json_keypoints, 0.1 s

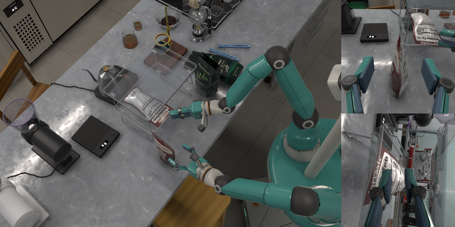R 613 -291 165, 97 -10 -23, 23 -4 97, 19. L 619 -82 216, 62 -74 -26, -77 -64 0, 70. Camera 610 506 1572, 1 -50 -87, -99 12 -8
{"right": {"points": [496.7, -279.0, 192.9, 608.5, -290.5, 146.5, 617.3, -292.0, 184.4]}, "left": {"points": [544.2, 6.5, 246.9, 584.3, -111.3, 215.9, 653.3, -53.4, 216.2]}}

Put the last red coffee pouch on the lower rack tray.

{"right": {"points": [494.2, -270.0, 216.4, 602.6, -269.9, 161.5, 614.4, -269.5, 198.6]}, "left": {"points": [524.3, 46.0, 256.6, 554.4, -80.1, 225.6, 643.2, -5.6, 225.8]}}
